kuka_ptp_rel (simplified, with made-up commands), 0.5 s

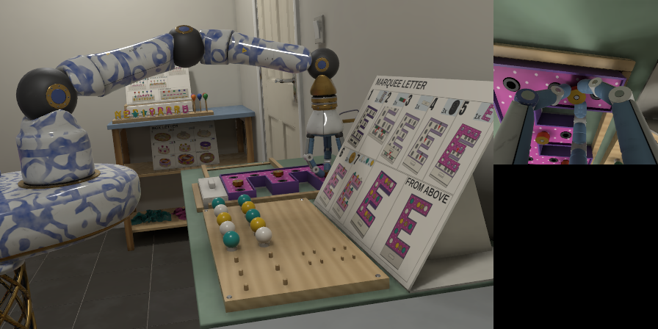R joints -12 73 -64 64 63 76 92, 634 -167 27, 0 0 -100, -73 -68 0, 18, tips 0 -16 145, 17 2 145, -11 15 145. Torso joints 516. Base. Camera -129 -1035 304, 51 83 -21, 84 -54 -7

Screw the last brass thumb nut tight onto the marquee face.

PTP_REL {A1 0.18, A2 0.12, A3 0.11, A4 -0.26, A5 0.12, A6 0.04, A7 0.59}
GRIP(2.4)
SET_thumb({thumb_x 0.0, thumb_y 3.0, thumb_z -2.0})
SET_index({index_x -5.2, index_y 1.6, index_z -3.7})
SET_middle({middle_x 1.8, middle_y -6.6, middle_z -4.5})
